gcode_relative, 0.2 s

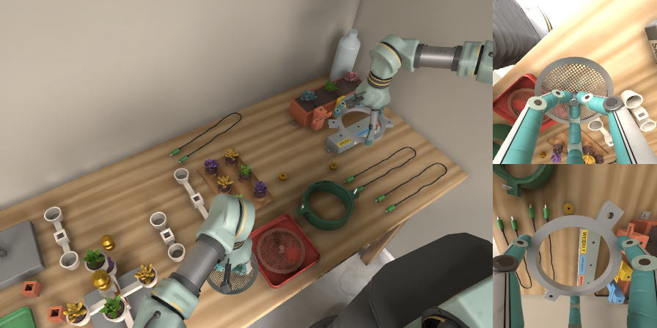R 617 -177 157, 0 0 -100, 94 -35 0, 136, tips 0 -78 147, 65 38 147, -65 38 147. L 386 341 96, 0 0 -100, -3 100 0, 8, tips 0 11 146, 11 -7 146, -10 -6 146. Base. Camera 94 461 918, 54 -27 -80, -41 -91 3

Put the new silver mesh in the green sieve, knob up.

T1 G91 G1 X0.0 Y0.0 Z0.0 A0.0 B0.0 C0.0 S121.5
T2 G91 G1 X9.6 Y-39.4 Z19.1 A0.0 B0.0 C0.0 S0.0
